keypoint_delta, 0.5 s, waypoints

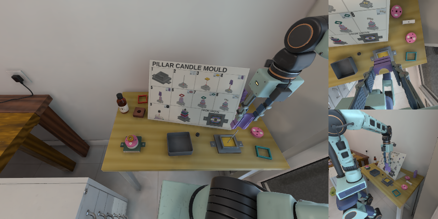R 311 393 299, 0 100 0, 100 0 1, 47. Base. Camera 621, 0 77 64, 100 0 0

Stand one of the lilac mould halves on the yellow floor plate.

R500585500505500500495500500 B500500500
